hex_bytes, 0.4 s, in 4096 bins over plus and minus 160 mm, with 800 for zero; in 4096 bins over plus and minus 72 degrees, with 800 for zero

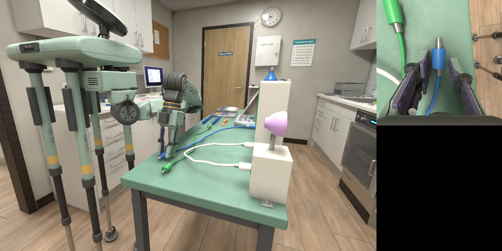R -80 251 583, -14 97 -22, -85 0 52, 30. Base. Camera 1154, 0 26 97, 100 0 0

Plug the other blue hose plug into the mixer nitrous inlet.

8047FC801800800800FFF800800800
